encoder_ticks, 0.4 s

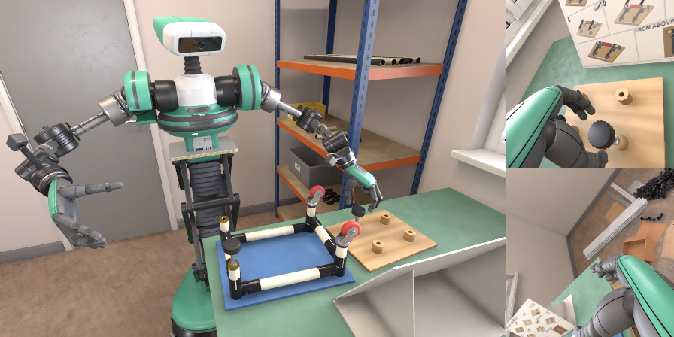R joints 42 63 -37 93 -76 36 -108, 594 -239 1194, 26 96 -13, 84 -29 -46, 96, tips 15 -12 123, 21 106 124, 4 106 125, -13 107 122, -28 104 102. L joints 10 61 -13 103 29 -75 63, 478 456 987, 1 -1 -100, -74 -67 -1, 54, tips 15 -12 124, 23 -82 125, 6 -81 125, -10 -40 66, -21 -39 59. Torso joints 389. Base. Camera 1095 -72 1477, -87 23 -42, 28 96 -4
2529,2767,1623,3106,1184,2459,820,96,15,-12,123,21,106,124,4,106,125,-13,107,122,-28,104,102,2165,2736,1901,3218,2375,1192,2764,54,15,-12,124,23,-82,125,6,-81,125,-10,-40,66,-21,-39,59,389,0,0,2048

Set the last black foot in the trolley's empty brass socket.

2529,2767,1623,3106,1184,2459,820,96,15,-12,123,21,106,124,4,106,125,-13,107,122,-28,104,102,2155,2721,1889,3199,2354,1218,2770,54,15,-12,124,24,-82,125,5,-81,125,-10,-41,66,-21,-39,59,389,0,0,2048
